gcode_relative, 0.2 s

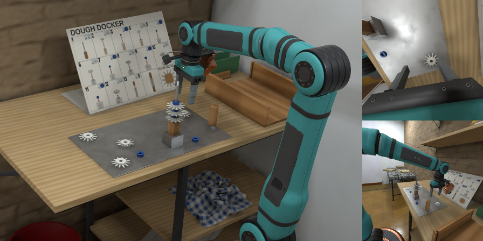R 531 -14 917, 0 7 -100, 100 -9 -1, 72. Camera -871 1191 1820, 67 -57 -48, -61 -79 8

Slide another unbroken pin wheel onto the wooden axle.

G91 G1 X12.9 Y-11.3 Z-20.6 A-2.0 B0.0 C-3.5 S71.7
